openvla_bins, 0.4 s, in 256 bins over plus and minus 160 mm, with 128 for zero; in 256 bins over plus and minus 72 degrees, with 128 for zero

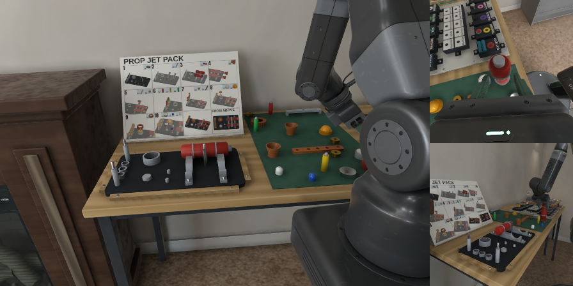R 394 -21 721, 70 68 24, -14 45 -88, 55. Camera 1229, -4 -89 -45

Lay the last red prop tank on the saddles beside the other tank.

148 147 135 128 128 128 128
